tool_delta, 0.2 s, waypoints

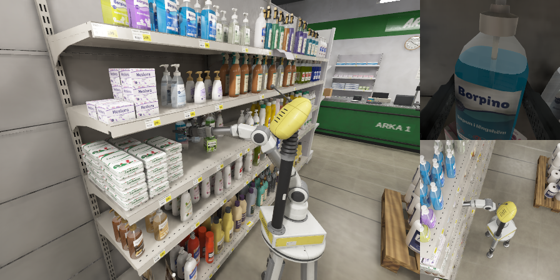R -213 403 1256, -70 17 69, 70 0 71, 71. Camera 1553, 0 36 93, 100 0 0

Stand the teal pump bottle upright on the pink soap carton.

R501500500500500500490
